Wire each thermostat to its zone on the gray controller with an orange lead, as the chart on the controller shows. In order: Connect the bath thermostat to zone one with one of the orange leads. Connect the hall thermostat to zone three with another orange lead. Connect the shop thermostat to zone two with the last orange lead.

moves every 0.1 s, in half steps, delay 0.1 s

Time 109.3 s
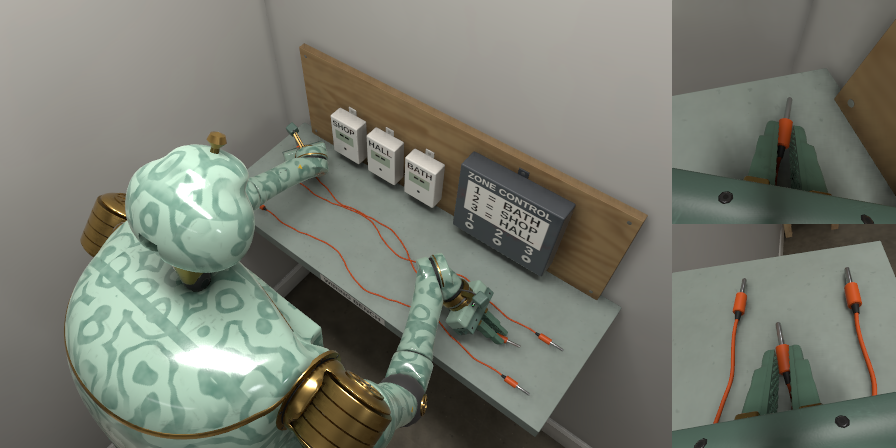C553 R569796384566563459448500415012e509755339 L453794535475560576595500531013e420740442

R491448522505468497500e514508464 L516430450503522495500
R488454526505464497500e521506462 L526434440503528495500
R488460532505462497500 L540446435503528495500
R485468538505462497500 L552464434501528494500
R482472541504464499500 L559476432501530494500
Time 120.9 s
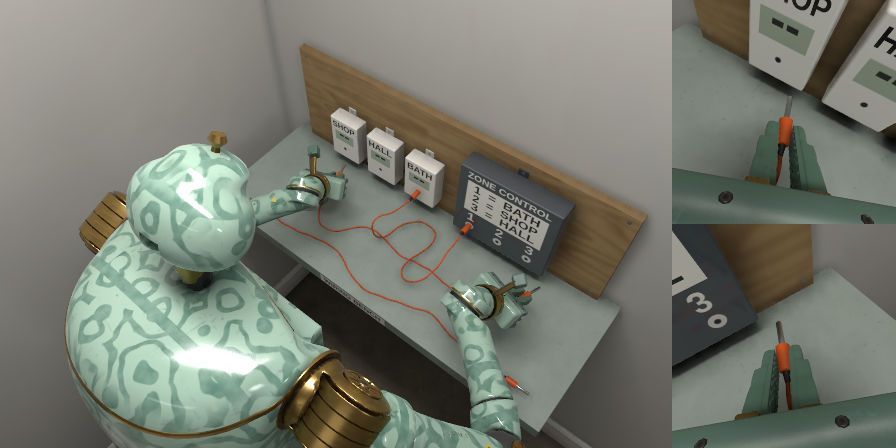C553 R580779401568561540551500414012e544739308 L483778492535560572591498458012e395752431

R481504539500460500500 L559502477500540500500
R487504540500462500500 L560504481498538500500
R495506540500474502500 L556506490498526500500
R500508537500488502500 L543508500500512498500
R500504525 L526506504
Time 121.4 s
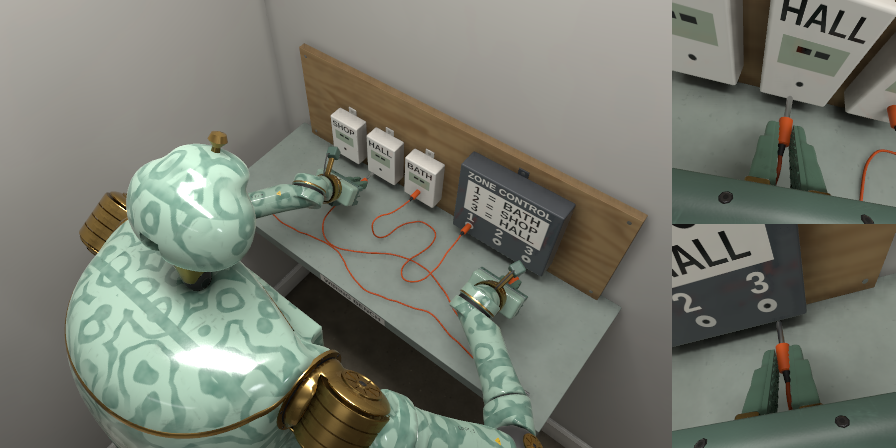C553 R577781412553561558574501432012e549734310 L498779488554560558574498433012e398747438

L508502502
L500498500500500500500
hold
hold
hold
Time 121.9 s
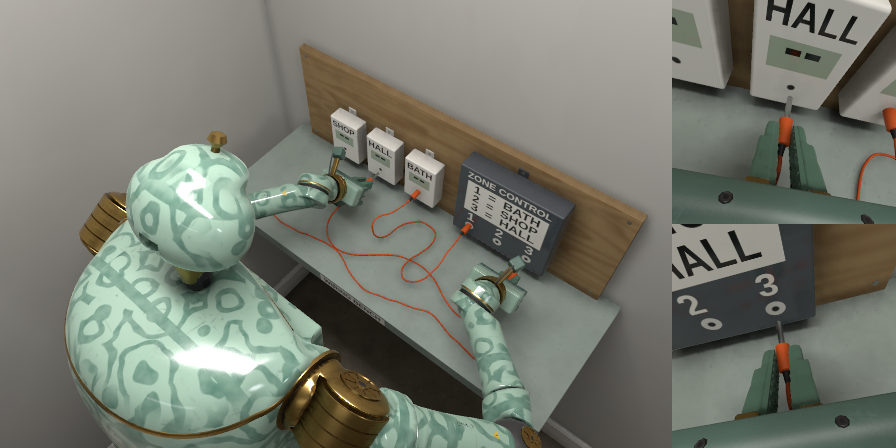C553 R577781413553561558574501432012e549734311 L499780488555560558574498433012e399747438

R505494505 L501494504
R508490510 L504492507
R511492513 L507494512
R511496513 L509498512
R513498513 L511498513
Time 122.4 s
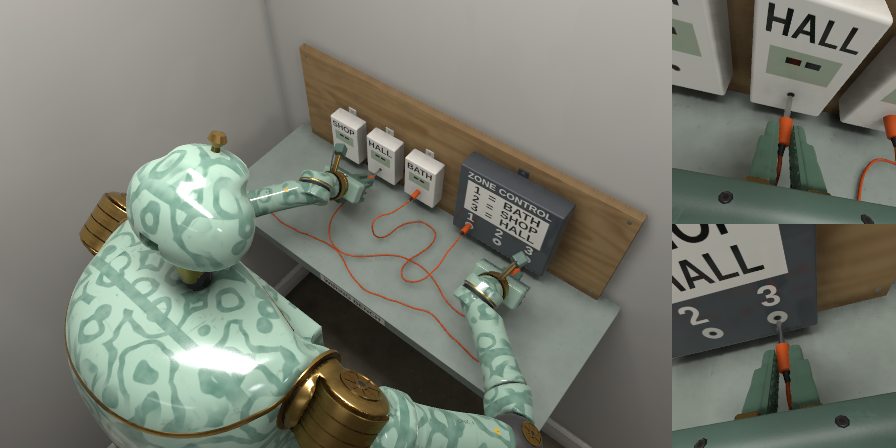C553 R579780415553562558574501432012e549733312 L500779490555560558574498433012e400746439

R515498516 L515498516
R516500518 L516500518
R518498521 L516500518
R520498521 L519500523
R523498524 L523500526
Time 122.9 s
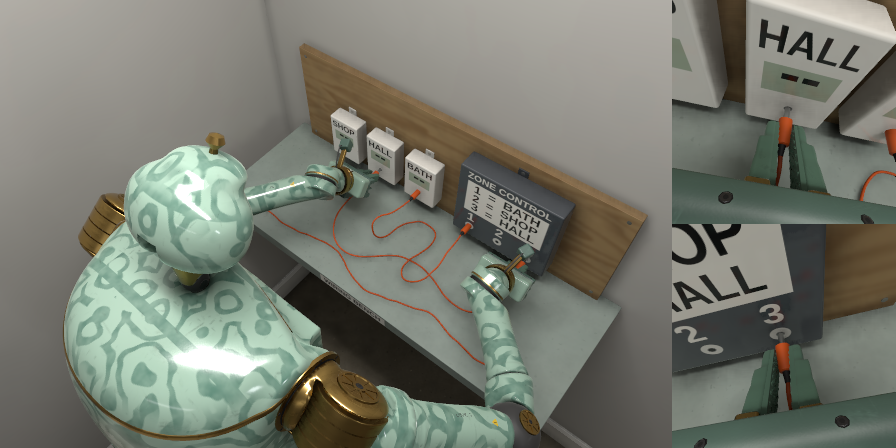C553 R582780419552562558574501433012e550732318 L504779494554561558574498433012e405744441

R525498526503500497500 L524500528
R525498526 L526500531
R520498521
R517498516
R512498511 L508500510
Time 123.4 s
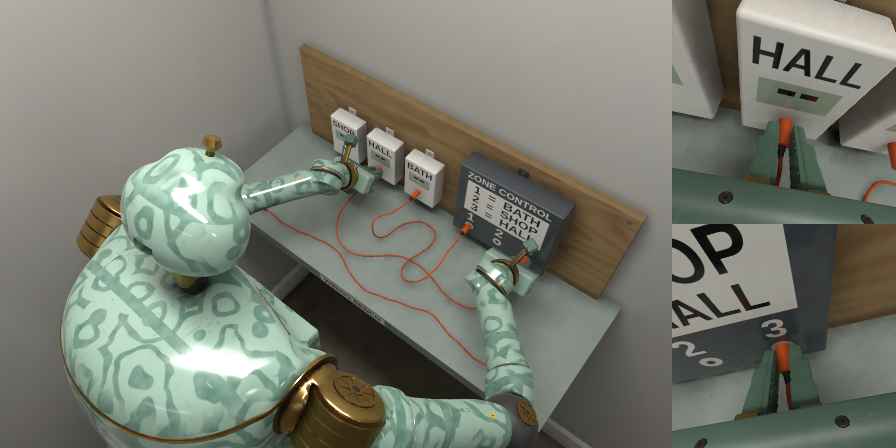C553 R584780421552563558574501433012e550731321 L506778496554562557574498433012e408742442

R505498503 L501500504
R502500500 L500500502
R500500498 L496500499e496508493
hold
hold
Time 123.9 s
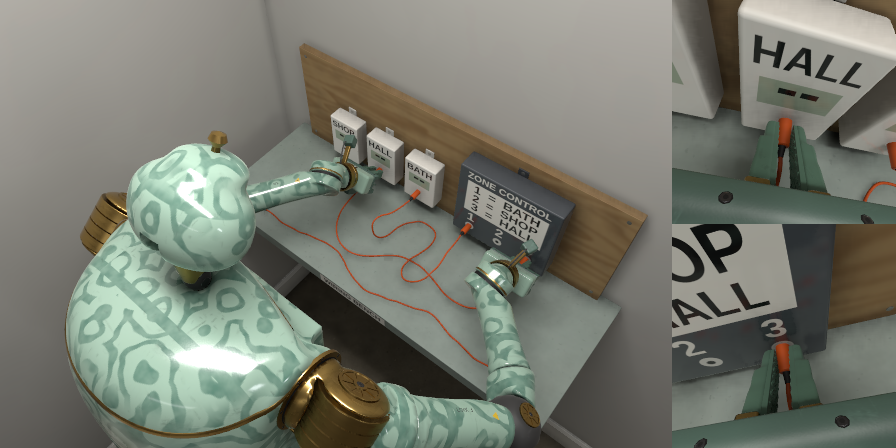C553 R584780421553562559574501433012e550732319 L506779496555561558574498433012e407743442

R500500498500500500528 L498502500500500500528
hold
hold
L499498498
R498496500 L497496497
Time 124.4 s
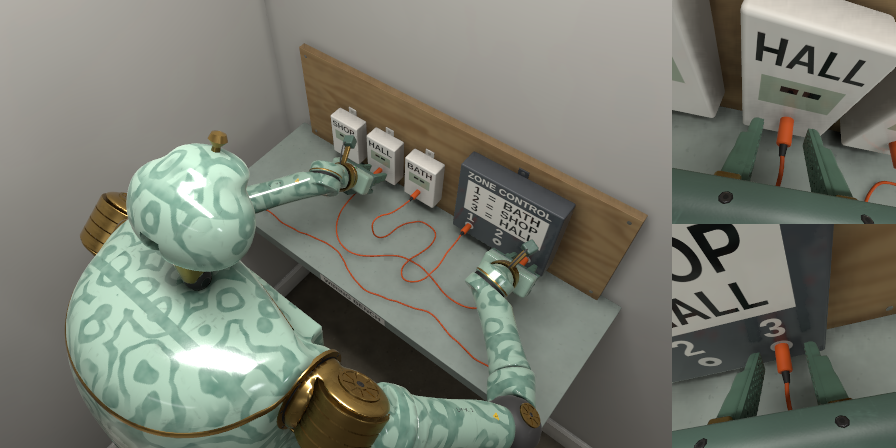C553 R584780421553562559574501433040e550732319 L506779496555561558574498433040e407744441

R490484491 L490482489
R482468479500502498500 L482468481502498500500
R475456465500512500500 L465452473500490500500
R472450454500522500500 L450446470500480500500
R472460444500530502500 L432460474500470502500
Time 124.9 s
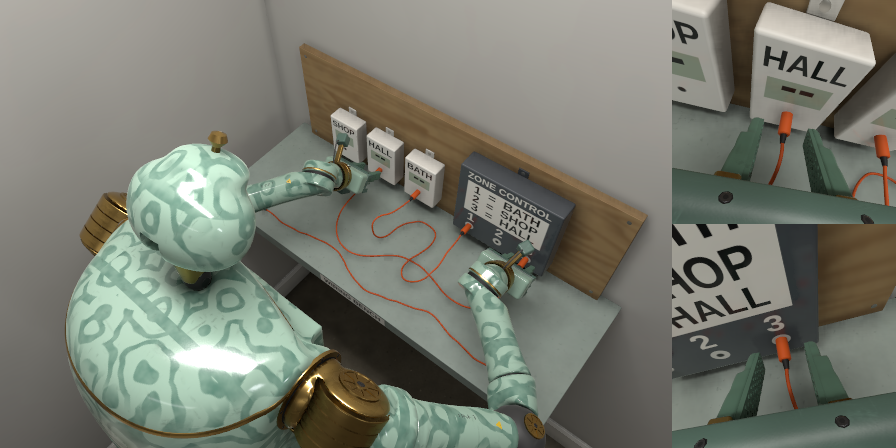C553 R581773416556561556570501429040e551731315 L500772491552561560577498436040e403745441

R476478435500534502500 L420480483500464502500
R481492432498536501500 L414496490498462501500
R483500430498538501500 L412500492498462501500
R483502430500538502500 L412502492500462502500
R484502428500538502500 L412502492500460502500
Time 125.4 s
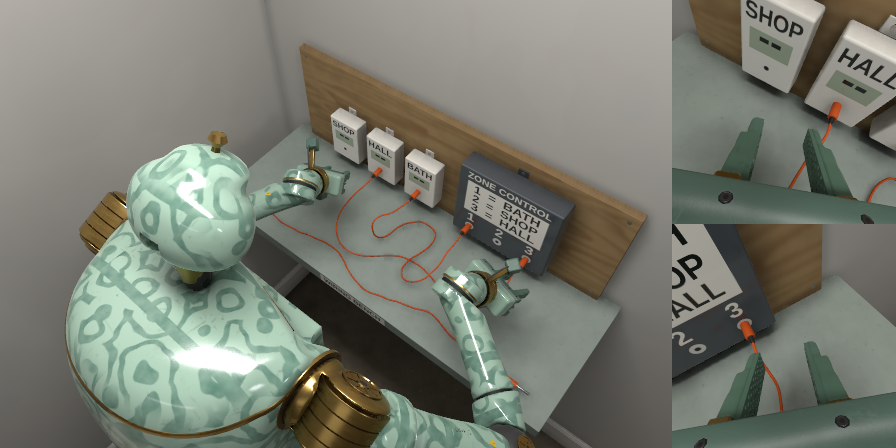C553 R575769399569563536546501411040e547736309 L480768487531562572592498462040e395751432

R484502428498538501500 L412502492498460501500e488528446
R484504428498538501500 L412502492498460501500
R482504428500538502500 L412504490500462502500
R484504428500538502500 L412504490500462502500
R484508428500538502500 L410506491498460501500
